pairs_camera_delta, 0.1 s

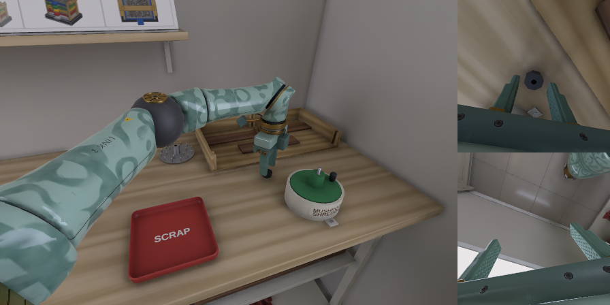R 525 352 -195, 0 84 54, -80 -32 50, 110. L 114 41 639, 1 84 55, 56 -45 69, 44. Base. Head 37 33. Camera 1298, 0 -84 -54

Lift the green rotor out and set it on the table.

R: position x=+0 y=+0 z=+0 | L: position x=+4 y=-24 z=-22 rotation rx=-0.1 ry=+0.1 rz=-0.1 grip=+3 | base forward=+0 left=+0 turn_left=+0.0
